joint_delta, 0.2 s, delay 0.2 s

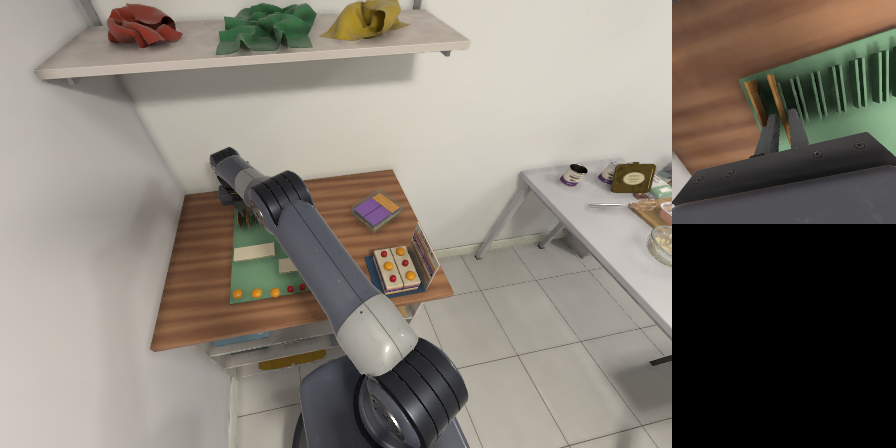R joints -22 79 25 -3 71 28, 707 252 48, 11 -1 -99, -8 -100 0, 16. Torso joints 510. Base. Head -16 50. Camera 16 134 741, 62 -17 -77, -27 -96 0

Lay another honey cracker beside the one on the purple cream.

R500502498499501506490 B500500500 E500500
